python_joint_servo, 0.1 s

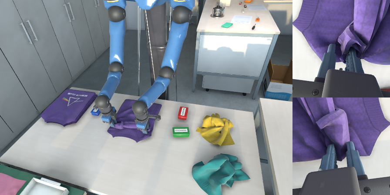R joints -11 32 62 2 -106 -79, 567 -112 839, -20 0 -98, 98 0 -20, 21. L joints -12 32 62 3 -106 -78, 565 105 839, -20 0 -98, -98 0 20, 22. Torso joints 697. Base. Camera 1275 421 1713, -72 -30 -63, -32 94 -8
right.servo_j([-0.191, 0.554, 1.090, 0.043, -1.842, -1.375])
right.gripper.move(0.021)
left.servo_j([-0.205, 0.555, 1.087, 0.047, -1.843, -1.355])
left.gripper.move(0.022)
torso.move(0.697)
base.move(0.000, 0.000, 0.000)

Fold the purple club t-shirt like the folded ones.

right.servo_j([-0.191, 0.555, 1.086, 0.039, -1.823, -1.376])
right.gripper.move(0.027)
left.servo_j([-0.205, 0.556, 1.083, 0.043, -1.824, -1.356])
left.gripper.move(0.027)
